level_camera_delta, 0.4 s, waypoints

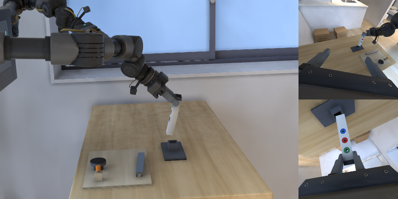R 81 406 1573, 70 69 16, 0 -22 98, 29. L -206 225 1880, 79 51 -35, -45 8 -89, 110. Base. Camera 1367, -1 25 97, 100 3 0

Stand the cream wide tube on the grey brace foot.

R503513507494496496471 L500500500 B501500500
